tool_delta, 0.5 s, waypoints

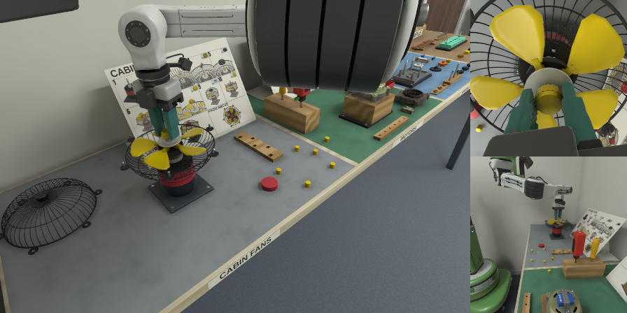R -182 348 591, 0 100 -1, -88 0 47, 29. Base. Camera 531, -4 59 81, 100 7 0

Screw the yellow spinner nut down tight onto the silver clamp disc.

R500500499500500517488 B500500500
